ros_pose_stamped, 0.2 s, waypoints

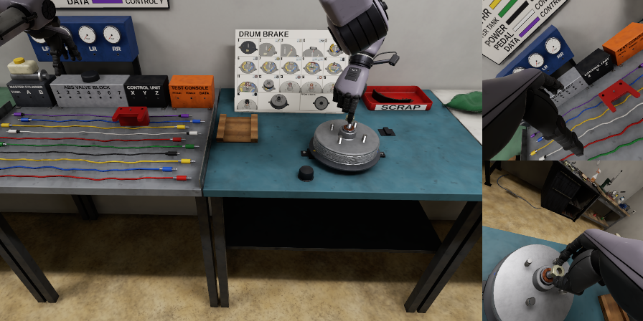R 242 -514 144, 1 0 -100, -87 50 -1, 9, tips 14 29 124, 22 62 126, 5 45 63, -12 42 56, -28 40 51. L 335 328 260, 0 0 -100, -100 0 0, 96, tips 15 12 123, 26 -105 124, 5 -106 125, -16 -106 122, -40 -102 103. Base. Camera -586 -227 635, 78 3 -63, 3 -100 -1
right_pose: {position: {x: 0.2420, y: -0.5143, z: 0.1444}, orientation: {x: -0.502, y: 0.865, z: -0.002, w: 0.004}}
right_gripper: {position: 0.0088}
right_thumb: {thumb_x: 0.0143, thumb_y: 0.0295, thumb_z: 0.1243}
right_index: {index_x: 0.0218, index_y: 0.0619, index_z: 0.1258}
right_middle: {middle_x: 0.0050, middle_y: 0.0447, middle_z: 0.0632}
right_ring: {ring_x: -0.0117, ring_y: 0.0424, ring_z: 0.0562}
right_little: {little_x: -0.0276, little_y: 0.0396, little_z: 0.0514}
left_pose: {position: {x: 0.3346, y: 0.3278, z: 0.2604}, orientation: {x: -0.707, y: 0.707, z: 0.000, w: 0.000}}
left_gripper: {position: 0.0960}
left_thumb: {thumb_x: 0.0150, thumb_y: 0.0120, thumb_z: 0.1231}
left_index: {index_x: 0.0259, index_y: -0.1054, index_z: 0.1244}
left_middle: {middle_x: 0.0050, middle_y: -0.1062, middle_z: 0.1253}
left_ring: {ring_x: -0.0161, ring_y: -0.1063, ring_z: 0.1217}
left_little: {little_x: -0.0397, little_y: -0.1020, little_z: 0.1032}
base: {forward: 0.0000, left: 0.0000, turn_left: 0.000}

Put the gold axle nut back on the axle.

right_pose: {position: {x: 0.2391, y: -0.5156, z: 0.1421}, orientation: {x: -0.512, y: 0.859, z: -0.003, w: 0.000}}
right_gripper: {position: 0.0000}
right_thumb: {thumb_x: 0.0182, thumb_y: 0.0467, thumb_z: 0.1192}
right_index: {index_x: 0.0202, index_y: 0.0441, index_z: 0.1192}
right_middle: {middle_x: 0.0050, middle_y: 0.0443, middle_z: 0.0632}
right_ring: {ring_x: -0.0115, ring_y: 0.0416, ring_z: 0.0566}
right_little: {little_x: -0.0274, little_y: 0.0397, little_z: 0.0513}
left_pose: {position: {x: 0.3347, y: 0.3277, z: 0.2604}, orientation: {x: -0.707, y: 0.707, z: 0.000, w: 0.000}}
base: {forward: 0.0001, left: 0.0001, turn_left: 0.000}
